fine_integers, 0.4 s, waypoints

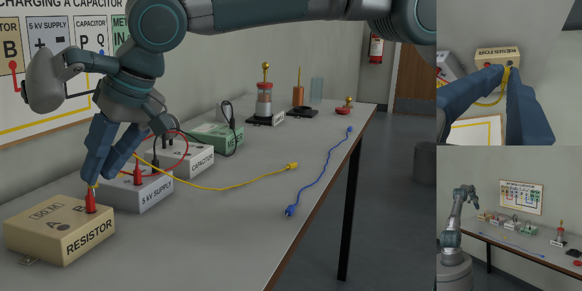R 510 635 999, 36 23 -90, -4 97 23, 10. Base. Camera -41 943 1237, 66 -69 -31, -72 -69 1
50977,63500,99888,49,27480,3365,1050,0,0,0

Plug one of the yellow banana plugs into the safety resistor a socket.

54208,66199,97574,-2854,25220,2154,0,-12,-8,1
